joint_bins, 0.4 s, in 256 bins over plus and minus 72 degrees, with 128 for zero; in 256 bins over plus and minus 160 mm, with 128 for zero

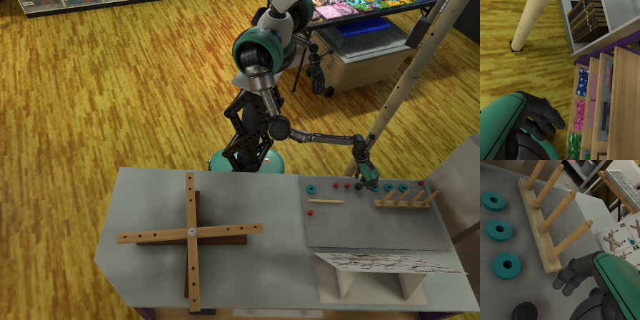R joints 36 23 -30 71 10 -66 42, 613 -256 931, 0 0 -100, 94 -33 0, 49, tips 15 15 124, 23 79 126, 6 79 125, -10 41 66, -22 39 60. L joints -53 25 21 132 65 -56 62, 238 217 946, 12 -90 -41, -59 -40 70, 52, tips 15 -13 124, 21 -80 125, 4 -81 125, -12 -80 121, -27 -83 110. Torso joints 409. Base. Camera 352 -1214 2077, -20 56 -80, 90 43 8

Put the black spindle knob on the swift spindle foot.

127 122 125 114 123 140 130 132 128 128 128 128 128 128 128 128 128 128 128 128 128 128 128 128 128 128 128 128 128 128 139 128 128 128 128 128 128 128 128 128 128 128 128 128 128 128 128 128 128 128
